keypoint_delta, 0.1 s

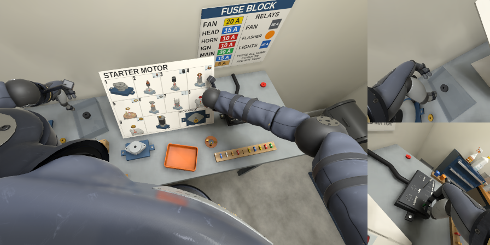R 221 656 375, 12 99 5, 98 -12 14, 0, tips 15 40 124, 16 54 125, 7 45 62, -11 43 56, -22 42 51. L -439 548 369, 0 100 0, 32 0 -95, 44, tips 15 -17 124, 23 -77 125, 6 -76 125, -10 -40 66, -21 -39 60. Base. Head 23 63. Camera 708, 0 89 45, 100 0 0

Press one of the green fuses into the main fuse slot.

R500507500500500500500500500t504524489i505477489m500500500r500500500l501500500 L500500501502500495499500503t500500500m500501500r500500500l501500500 B500500500 E500500
